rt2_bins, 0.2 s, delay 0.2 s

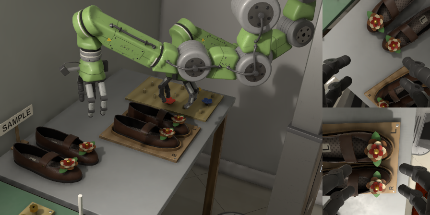R 330 147 147, 0 0 -100, -99 -17 0, 69, tips 19 -43 145, 18 42 145, -18 43 145, -18 -43 145. L 429 479 240, 0 0 -100, 85 -52 0, 77, tips 18 47 147, 18 -47 147, -18 -47 147, -18 47 147. Base. Camera -336 1298 883, 46 -73 -50, -82 -56 6

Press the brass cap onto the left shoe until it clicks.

0 128 128 128 128 128 128 113 128 128 128 128 128 128 128 128 128 128 128 128 128 128 128 128 128 128 97 128 128 128 128 128 128 128 128 128 128 128 128 128 128 128
